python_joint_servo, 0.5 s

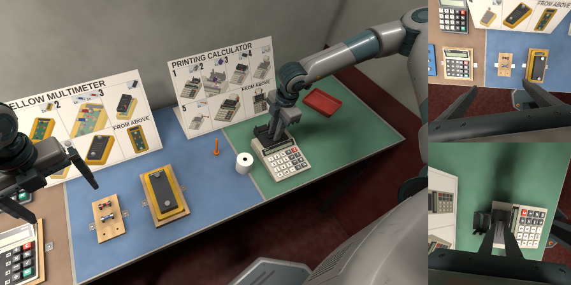R joints 104 51 -119 121 -91 70 -10, 510 -274 69, 0 0 -100, -98 22 0, 24. L joints 110 59 -97 102 -78 97 -137, 573 387 254, 0 0 -100, 0 -100 0, 128. Torso joints 673. Base. Camera 181 261 792, 48 -37 -80, -60 -80 1
right.servo_j([1.820, 0.895, -2.073, 2.110, -1.590, 1.227, -0.172])
right.gripper.move(0.024)
left.servo_j([1.916, 1.035, -1.701, 1.784, -1.363, 1.695, -2.390])
left.gripper.move(0.128)
torso.move(0.673)
base.move(0.000, 0.000, 0.000)

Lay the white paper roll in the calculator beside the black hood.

right.servo_j([1.760, 1.074, -1.943, 2.196, -1.488, 0.959, -0.314])
right.gripper.move(0.038)
